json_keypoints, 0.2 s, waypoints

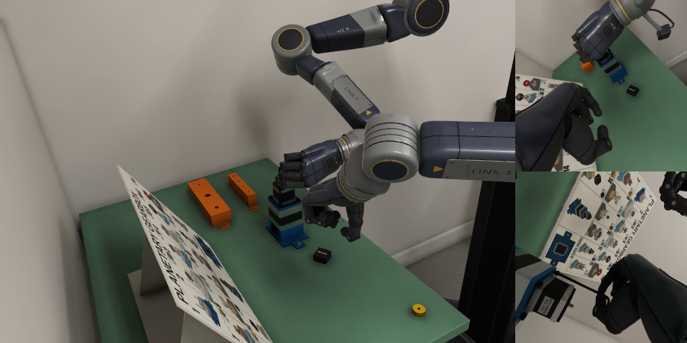R 505 -156 180, 63 -75 -21, 76 65 0, 0, tips 17 39 106, 19 53 108, 6 44 66, -10 42 59, -22 41 53. L 509 72 171, 0 0 -100, -9 100 0, 7, tips 17 -32 106, 18 -63 108, 7 -43 74, -10 -40 66, -21 -39 59. Base. Camera 845 539 607, -35 -81 -47, -90 44 -9
{"right": {"points": [428.9, -66.7, 205.2, 497.3, -162.6, 180.5, 512.5, -149.7, 180.5], "thumb": [17.3, 38.6, 106.3], "index": [18.9, 52.8, 107.9], "middle": [6.2, 44.2, 65.8], "ring": [-10.3, 41.7, 58.6], "little": [-21.6, 41.0, 53.1]}, "left": {"points": [508.8, 72.0, 291.0, 507.5, 85.0, 171.0, 509.9, 58.5, 171.1], "thumb": [17.1, -31.6, 106.2], "index": [18.1, -63.1, 108.2], "middle": [6.6, -43.1, 74.3], "ring": [-9.5, -40.4, 65.7], "little": [-21.4, -38.7, 59.2]}, "base": [0.0, 0.0, 0.000]}

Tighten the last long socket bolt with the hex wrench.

{"right": {"points": [428.6, -66.7, 204.4, 497.0, -162.7, 179.8, 512.3, -149.7, 179.8], "thumb": [18.2, 40.4, 104.9], "index": [19.4, 49.4, 105.8], "ring": [-10.5, 42.0, 58.4], "little": [-21.1, 41.0, 53.0]}, "left": {"points": [508.8, 71.9, 291.0, 507.5, 84.9, 171.0, 509.9, 58.3, 171.1], "index": [18.1, -62.5, 108.2], "middle": [6.6, -43.2, 74.4], "ring": [-9.5, -40.4, 65.8], "little": [-21.0, -38.8, 58.3]}, "base": [-0.1, 0.0, 0.000]}
